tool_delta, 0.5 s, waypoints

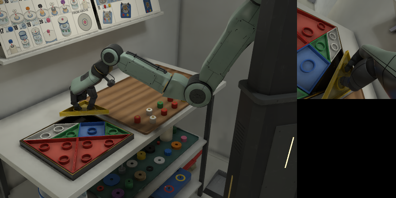R -252 652 1122, -2 98 21, -99 1 -14, 7, tips 20 39 148, 21 76 149, 8 54 76, -13 52 67. Base. Camera 718, 0 48 88, 100 -1 0

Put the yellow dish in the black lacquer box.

R520520509500500503493t501513496i502487496m500500500r500500501 B500500500
